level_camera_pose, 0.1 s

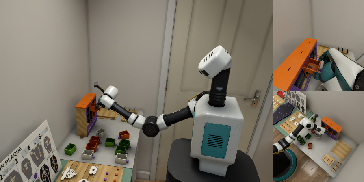R -234 629 1202, -56 83 7, 12 0 99, 25, tips 14 20 124, 14 73 125, 6 45 63, -10 43 55, -22 42 50. Base. Camera 831, 2 39 92, 100 -5 0
R441657550444583507512500599025t500500500i500500500m500500500r500500500l500500500 B500500500

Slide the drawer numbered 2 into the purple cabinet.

R439657551444583506512500599010t501516497i502484496
